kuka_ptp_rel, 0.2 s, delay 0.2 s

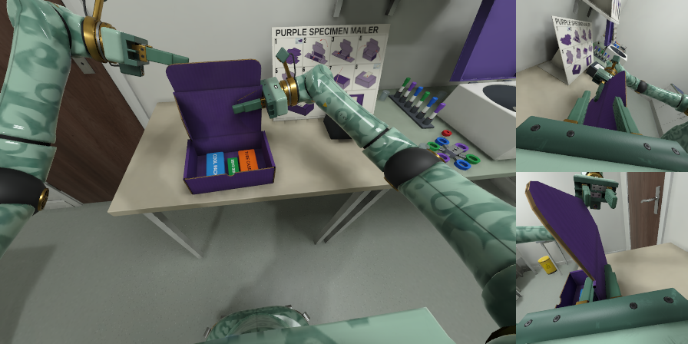R joints 77 23 -49 71 145 -76 -45, 622 -4 171, -5 98 -19, 100 5 0, 11. L joints 83 27 -31 73 137 -96 0, 642 104 272, 9 -95 -31, -94 -19 29, 42. Torso joints 196. Base. Head -7 52. Camera 207 -9 421, 61 -7 -79, -12 -99 0

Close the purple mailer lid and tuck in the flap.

R: PTP_REL {A1 0.02, A2 -0.03, A3 -0.01, A4 -0.08, A5 0.01, A6 -0.03, A7 -0.01}
R: GRIP(8.0)
L: PTP_REL {A1 -1.28, A2 -0.61, A3 -1.08, A4 -2.42, A5 3.93, A6 -2.95, A7 -0.84}
L: GRIP(42.2)
